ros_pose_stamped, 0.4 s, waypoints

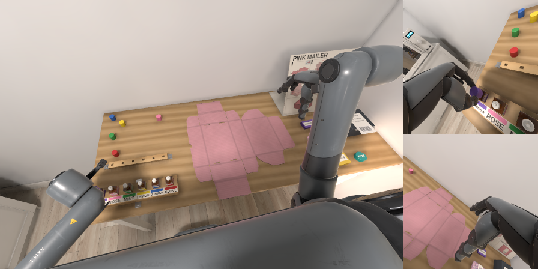R 436 -382 321, 0 0 -100, 100 0 0, 96, tips 17 -13 122, 29 106 123, 6 107 125, -18 107 121. L 369 338 93, -6 -7 -100, -55 -83 9, 9, tips 16 -28 123, 25 -63 125, 6 -45 63, -14 -43 56. Base. Camera 119 -15 712, 54 -12 -83, -21 -98 0
right_pose: {position: {x: 0.4356, y: -0.3816, z: 0.3210}, orientation: {x: -0.707, y: -0.707, z: 0.000, w: 0.000}}
right_gripper: {position: 0.0960}
right_thumb: {thumb_x: 0.0169, thumb_y: -0.0127, thumb_z: 0.1219}
right_index: {index_x: 0.0291, index_y: 0.1060, index_z: 0.1235}
right_middle: {middle_x: 0.0056, middle_y: 0.1070, middle_z: 0.1246}
right_ring: {ring_x: -0.0180, ring_y: 0.1068, ring_z: 0.1211}
left_pose: {position: {x: 0.3689, y: 0.3384, z: 0.0932}, orientation: {x: 0.956, y: -0.290, z: -0.017, w: 0.043}}
left_gripper: {position: 0.0092}
left_thumb: {thumb_x: 0.0165, thumb_y: -0.0284, thumb_z: 0.1232}
left_index: {index_x: 0.0250, index_y: -0.0632, index_z: 0.1250}
left_middle: {middle_x: 0.0056, middle_y: -0.0452, middle_z: 0.0632}
left_ring: {ring_x: -0.0136, ring_y: -0.0433, ring_z: 0.0561}
base: {forward: 0.0000, left: 0.0000, turn_left: 0.000}

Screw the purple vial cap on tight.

right_pose: {position: {x: 0.4359, y: -0.3818, z: 0.3207}, orientation: {x: -0.707, y: -0.707, z: 0.000, w: 0.000}}
left_pose: {position: {x: 0.3720, y: 0.3396, z: 0.0927}, orientation: {x: 0.730, y: -0.681, z: -0.036, w: 0.037}}
left_gripper: {position: 0.0000}
left_thumb: {thumb_x: 0.0206, thumb_y: -0.0473, thumb_z: 0.1172}
left_index: {index_x: 0.0229, index_y: -0.0435, index_z: 0.1176}
left_middle: {middle_x: 0.0056, middle_y: -0.0453, middle_z: 0.0632}
left_ring: {ring_x: -0.0134, ring_y: -0.0434, ring_z: 0.0561}
